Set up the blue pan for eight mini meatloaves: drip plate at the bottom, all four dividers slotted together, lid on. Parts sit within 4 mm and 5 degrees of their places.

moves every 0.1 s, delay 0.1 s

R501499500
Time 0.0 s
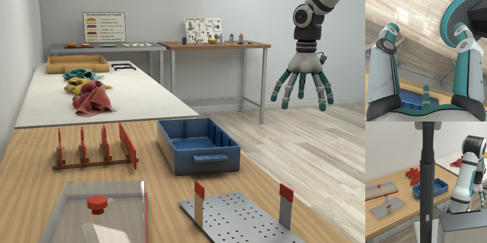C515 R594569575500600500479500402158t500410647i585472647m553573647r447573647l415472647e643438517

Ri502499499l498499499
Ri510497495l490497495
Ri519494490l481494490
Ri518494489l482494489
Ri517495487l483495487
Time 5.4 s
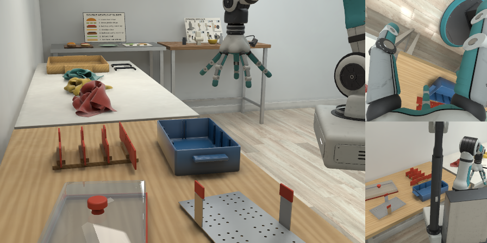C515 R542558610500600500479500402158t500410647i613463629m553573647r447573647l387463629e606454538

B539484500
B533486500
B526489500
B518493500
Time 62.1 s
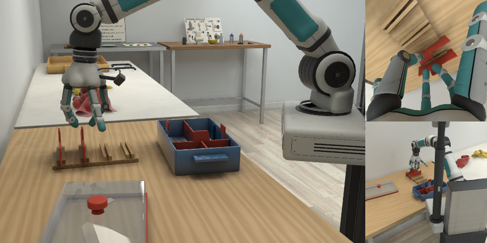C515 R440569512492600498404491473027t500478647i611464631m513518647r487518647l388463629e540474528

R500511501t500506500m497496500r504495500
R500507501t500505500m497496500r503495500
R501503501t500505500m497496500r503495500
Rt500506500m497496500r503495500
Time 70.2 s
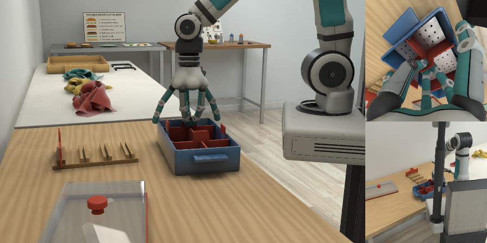C515 R507575539501600494522494403003t500493647i589471645m507509648r494508649l411471645e588452537

Rt501513492m493492494r510486490
Rt500505497m497497498r504495497
Rt500499500m500501500r500501500
hold
Rm500500499r500500499
Rt500500499m500500499r500500499
Rt500497499m502502499r499502499
Rt500493499i508497496m503504499r497504499l492498496
Rt500489500i513496492m504506500r495506499l485495491
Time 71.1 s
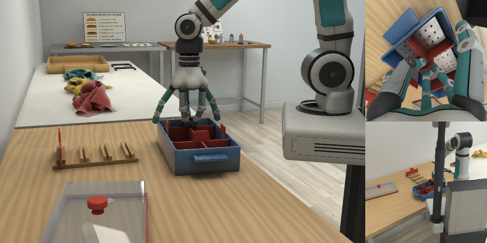C515 R507575539501600494522494403008t500490646i590471645m508511647r493510648l411471645e588452537

Rt500489501i513496492m505508500r494507499l485495491
Rt500493501i513496491m503505500l487496491
Ri510497493r498503500l490497492
Ri508497493l493498494
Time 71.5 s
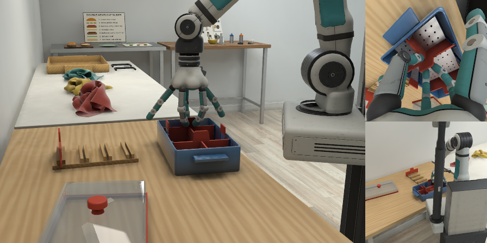C515 R507575539501600494522494403027t500478647i606466635m513518647r487517647l393465635e588452537

Ri505498496
Ri503499497l498499498
hold
Rl499500499
R501498501
R500492500
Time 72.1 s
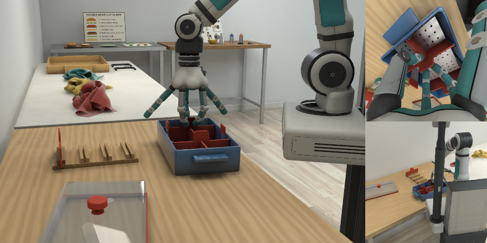C515 R507575539501600494522494403028t500478647i612464629m513518647r487518647l388463630e588452537

R498485500500501500500
R490480497500506500500
R481478493499511500500
R473483490499515500500
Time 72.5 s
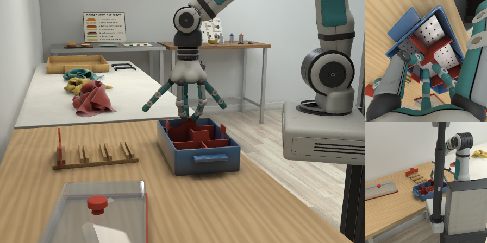C515 R505570539500600494518494402028t500478647i612463629m513518647r487518647l387463629e590452537

R468489488500517500500
R466493488500518500500
R466496488499519500500
R467498488499519500500
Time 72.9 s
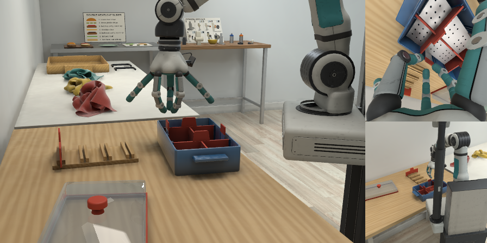C515 R489564533499600494490493401028t500478647i612464629m513518647r487518647l387463629e578454537

R467499487499518500500
R467499487500518501500
R467500488500519501500
R467499488499519501500
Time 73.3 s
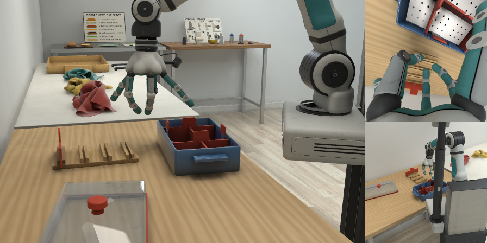C515 R476564527498600494465493406028t500478647i612464629m513518647r487518647l387463629e569457536

R467499488499518501500
R467499488499518501500
R467499487500519501500
R467499488500519501500
